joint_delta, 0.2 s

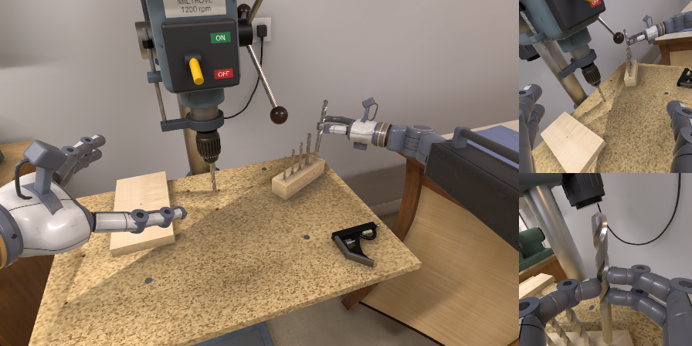R joints 17 81 255 92 -55 6, 880 -214 1046, 79 61 -6, 58 -77 -26, 4, tips 0 -12 129, 12 9 130, -12 9 130. L joints 32 99 5 71 -78 -10, 581 231 1173, 71 -65 -28, -70 -60 -38, 126, tips 0 75 145, 12 -74 147, -12 -74 147. Torso joints 664. Camera 229 169 1401, 78 -25 -57, -32 -95 -2

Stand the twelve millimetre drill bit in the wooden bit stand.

R494495497521522513496t500516489i500485491m500485491
